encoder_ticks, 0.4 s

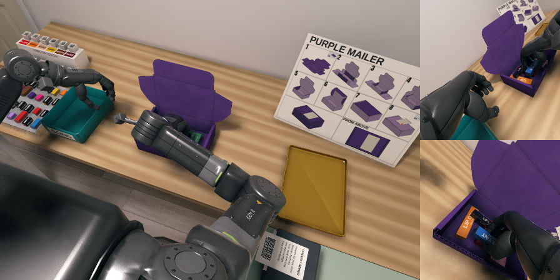R joints 47 15 -73 105 13 -93 73, 426 16 51, 0 0 -100, 100 1 0, 17, tips 15 31 124, 21 64 125, 4 63 125, -13 61 121, -27 61 110. L joints 14 41 -4 116 66 -75 -2, 428 233 144, 0 -28 -96, -86 49 -14, 36, tips 15 -21 124, 21 -72 125, 4 -72 125, -12 -73 122, -28 -75 109. Torso joints 335. Base. Camera 9 -253 754, 54 18 -83, 33 -94 2
2579,2221,1218,3245,2194,991,2883,17,15,31,124,21,64,125,4,63,125,-13,61,121,-27,61,110,2206,2518,2006,3364,2796,1195,2028,36,15,-21,124,21,-72,125,4,-72,125,-12,-73,122,-28,-75,109,335,0,0,2048

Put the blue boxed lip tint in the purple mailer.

2575,2222,1216,3243,2190,996,2885,22,15,29,124,21,66,125,4,66,125,-13,63,122,-27,65,110,2206,2518,2006,3363,2797,1195,2028,36,15,-21,124,21,-73,125,4,-73,125,-12,-73,122,-27,-75,109,335,0,0,2048
